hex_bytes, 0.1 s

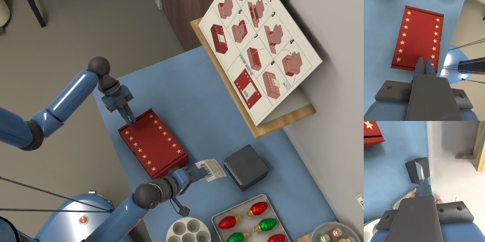R 20 1307 427, 73 49 47, 41 -87 27, 0. L -231 1357 645, 39 76 -52, -81 1 -59, 8. Base. Camera 1479, -3 90 43, 100 3 0

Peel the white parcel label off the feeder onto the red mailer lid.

7FC7FF809800800800FF58017F9805800800800E738197F57FE
